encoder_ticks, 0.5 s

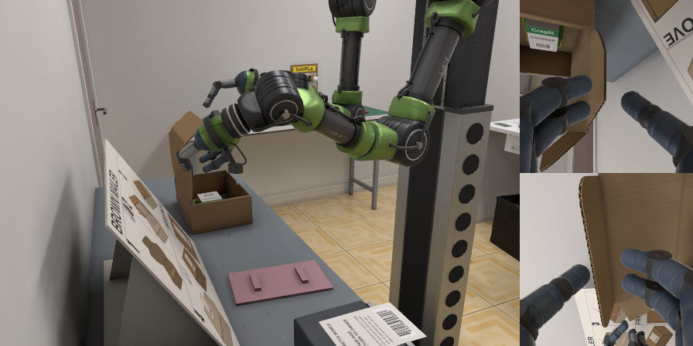R joints -33 -3 121 -71 -33 -119, 599 -32 1197, 90 3 -43, -43 2 -90, 25, tips 0 -22 146, 12 20 146, -12 19 146. L joints 11 22 97 35 -64 -157, 693 183 1128, 27 -70 -66, 95 28 9, 23, tips 0 21 146, 12 -20 146, -12 -20 146. Torso joints 733. Base. Camera 842 988 1376, -32 -89 -32, -94 35 -4
1677,2018,3429,1236,1672,695,25,0,-22,146,12,20,146,-12,19,146,2179,2294,3150,2441,1316,258,23,0,21,146,12,-20,146,-12,-20,146,733,0,0,2048

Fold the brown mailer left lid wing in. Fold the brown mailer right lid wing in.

1923,2045,3503,1885,1625,301,24,0,-21,146,12,20,146,-12,19,146,2179,2294,3149,2441,1317,258,24,0,21,146,12,-20,146,-12,-20,146,733,0,0,2048
